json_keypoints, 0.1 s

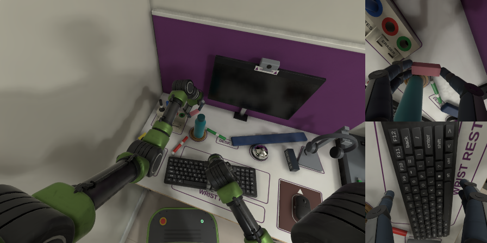R 328 -136 801, 0 0 -100, -99 15 0, 126, tips 0 -75 145, 12 74 147, -12 74 147. L 657 -66 840, -1 -1 -100, 51 -86 0, 52, tips 0 35 145, 12 -35 147, -12 -35 147. Base. Head 0 57. Camera 102 -2 1599, 54 0 -84, 0 -100 0
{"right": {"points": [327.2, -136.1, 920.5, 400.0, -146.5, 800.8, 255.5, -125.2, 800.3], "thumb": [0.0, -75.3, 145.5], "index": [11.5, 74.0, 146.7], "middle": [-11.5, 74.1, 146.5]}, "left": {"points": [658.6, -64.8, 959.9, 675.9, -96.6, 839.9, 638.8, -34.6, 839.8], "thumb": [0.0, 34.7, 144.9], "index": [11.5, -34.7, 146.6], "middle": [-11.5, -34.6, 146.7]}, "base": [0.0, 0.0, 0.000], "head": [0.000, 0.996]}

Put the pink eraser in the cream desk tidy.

{"right": {"points": [327.5, -135.9, 920.5, 400.3, -146.3, 800.8, 255.8, -125.0, 800.2], "thumb": [0.0, -75.5, 145.4], "middle": [-11.5, 74.0, 146.6]}, "left": {"points": [640.4, -5.9, 967.7, 640.2, -31.8, 847.0, 638.9, 25.9, 848.4], "thumb": [0.0, 25.2, 143.0], "index": [11.5, -26.4, 145.1], "middle": [-11.5, -25.3, 145.5]}, "base": [-0.1, -0.1, 0.000], "head": [0.001, 0.996]}
